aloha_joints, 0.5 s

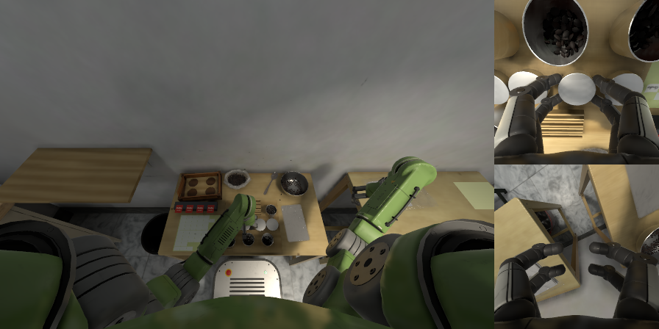R joints 46 -10 56 68 117 151 7, 367 -494 189, 0 0 -100, 43 90 0, 34, tips 18 -25 131, 18 25 131, -18 25 130, -18 -25 130. L joints -37 -15 19 93 140 119 86, 327 11 23, 0 0 -100, 1 100 0, 45, tips 18 31 146, 18 -30 146, -18 -30 147, -18 31 147. Torso joints 769. Base. Head 0 55. Camera 104 -2 855, 57 0 -82, 0 -100 0
[-0.649, -0.268, 0.324, 1.625, 2.439, 2.071, 1.509, 0.36, 0.018, 0.031, 0.146, 0.018, -0.030, 0.146, -0.018, -0.030, 0.147, -0.018, 0.031, 0.147, 0.804, -0.171, 0.979, 1.183, 2.049, 2.641, 0.116, 0.27, 0.018, -0.025, 0.131, 0.018, 0.025, 0.131, -0.018, 0.025, 0.130, -0.018, -0.025, 0.130, 0.769, 0.000, 0.000, 0.000, -0.002, 0.959]

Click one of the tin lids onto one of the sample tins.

[-0.649, -0.267, 0.324, 1.625, 2.438, 2.072, 1.509, 0.21, 0.018, 0.007, 0.138, 0.018, 0.003, 0.133, -0.018, 0.003, 0.134, -0.018, -0.003, 0.134, 0.804, -0.171, 0.979, 1.183, 2.049, 2.641, 0.116, 0.27, 0.018, -0.025, 0.131, 0.018, 0.025, 0.131, -0.018, 0.025, 0.130, -0.018, -0.026, 0.131, 0.769, 0.000, 0.000, 0.000, -0.003, 0.959]
